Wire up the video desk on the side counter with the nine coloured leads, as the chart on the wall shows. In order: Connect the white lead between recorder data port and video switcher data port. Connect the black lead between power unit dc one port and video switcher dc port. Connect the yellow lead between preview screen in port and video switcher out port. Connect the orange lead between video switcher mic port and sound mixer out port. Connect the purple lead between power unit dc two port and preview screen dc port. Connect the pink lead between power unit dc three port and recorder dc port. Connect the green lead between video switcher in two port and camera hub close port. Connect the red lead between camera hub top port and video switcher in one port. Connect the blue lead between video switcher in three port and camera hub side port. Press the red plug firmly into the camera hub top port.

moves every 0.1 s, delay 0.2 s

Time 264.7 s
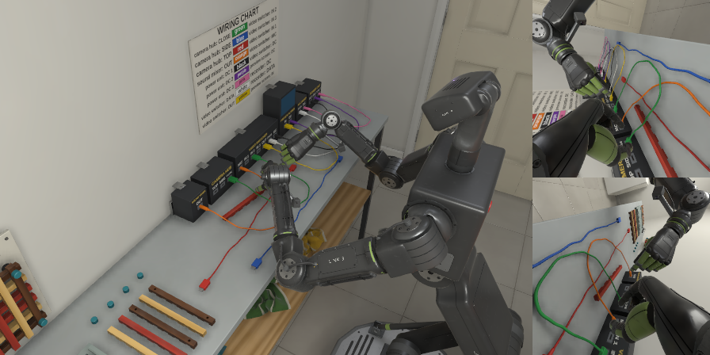C539 R514744572443575535448500415016t515525625i515569625m506544574r490540566l479539560e608746555 L492745536441573535445496416016t515475624i515431626m506457574r490460566l479460560e515730433

hold
hold
hold
hold
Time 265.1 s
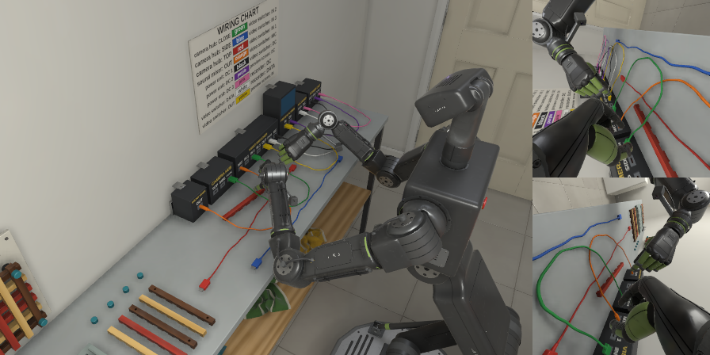C539 R512746575444575534448500415016t515525625i515569625m506544574r490540566l479539560e607746556 L491746540442573534445496417016t515475624i515431626m506457574r490460566l479460560e515730434

R500500500
hold
hold
R501499500500502500500 L499499495500497500500
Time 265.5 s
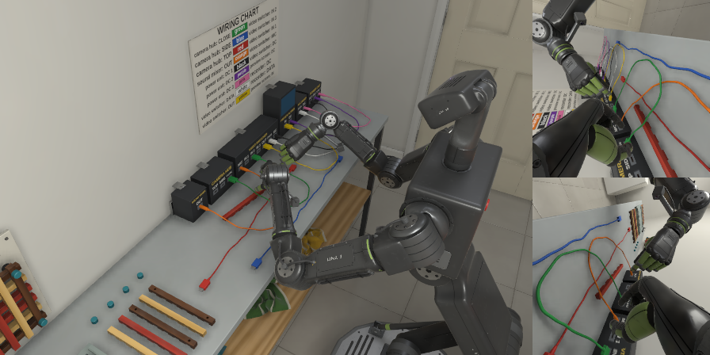C539 R513746574444575534448500415016t515525625i515569625m506544574r490540566l479539560e608746555 L491746539442573535445496416016t515475624i515431626m506457574r490460566l479460560e515730433

R502499501500506500500 L497499488501494500500
R502499502500510500500 L492500480501490500500
R502500504500513500500 L488501475500485499500
R502501505499516500500 L487501472501483499500
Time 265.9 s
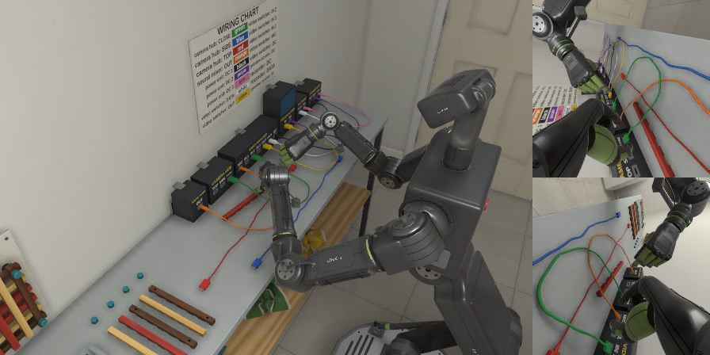C539 R513746576447575539441500419016t515525625i515569625m506544574r490540566l479539560e608747554 L489746534439573530453496412016t515475624i515431626m506457574r490460566l479460560e515731430

R503501506499517500500 L487501471501482499500
R503500506500517500500 L486501470500481499500
R502501506500516500500 L486501470501482499500
R502501506499516500500 L486502470501482499500
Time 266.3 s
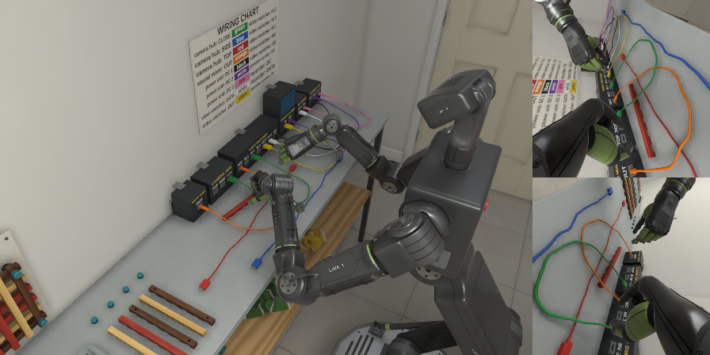C539 R514747579457576548425499434016t515525625i515569625m506544574r490540566l479539560e609749552 L484747523435574515475498403016t515475624i515431626m506457574r490460566l479460560e517734424

R502501506499517500500 L485501470500481499500
R502501506500517499500e499500498 L485501470500481499500
R502501507500517499500e499499501 L486501470500482499500
R503500508500517500500e498499501 L487501471501482499500
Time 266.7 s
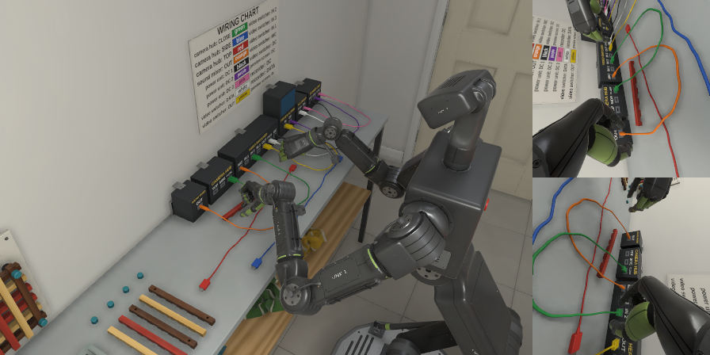C539 R516748582470577556411498455016t515525625i515569625m506544574r490540566l479539560e608751548 L477748509434575498503499400016t515475624i515431626m506457574r490460566l479460560e519737419

R503501507499517500500e497498502 L486502471501482499500
R502500507499517500500e495498500 L485501470500482499500
R502501507500516500500e493497500 L485501470500482499500
R502502507500516500500e494496502 L485501471500481499500
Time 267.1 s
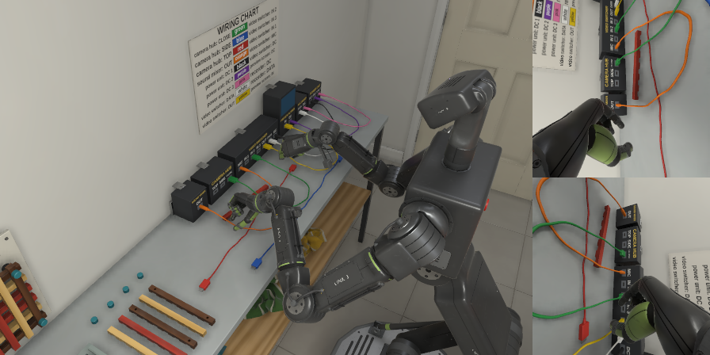C539 R517749586486578561402498480016t515525625i515569625m506544574r490540566l479539560e608750549 L470749496439577481530501405016t515475624i515431626m506457574r490460566l479460560e520739414

R502501508499517500500e492495501 L485501471500481500500
R503500509499517499500e490494502 L486501471500482500500
R503501508500516499500e491493504 L485501470501482499500
R502502508500516500500e491494502 L485502470501482499500
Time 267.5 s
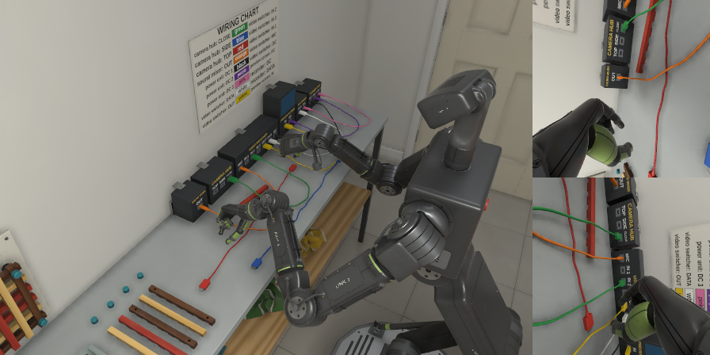C539 R518750590505579561400499509016t515525625i515569625m506544574r490540566l479539560e604748549 L463750480448578464558501419016t515475624i515431626m506457574r490460566l479460560e521739411

R502503508499516500500e490493502 L485503470500483499500
R503509507499514500500e494494504 L487508472500485499500
R503514507500512500500e497497502 L487514474500487499500
R503519507500510500500 L489519477500489500500
